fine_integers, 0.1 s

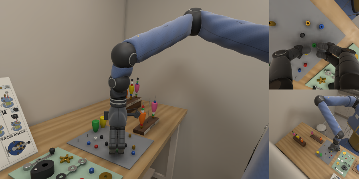R 574 160 15, -1 0 -100, -90 44 0, 15, tips 0 -20 159, 15 18 160, -15 18 160. Base. Camera 44 453 393, 81 -55 -22, -54 -84 7
57424,16014,1511,16563,-26597,4,1468,0,-1953,15865,1517,1765,16016,-1517,1765,15978,0,0,0

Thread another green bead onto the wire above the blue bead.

57456,15946,564,16577,-26608,4,1454,0,-1943,15861,1517,1711,16006,-1517,1705,15971,-3,6,-2
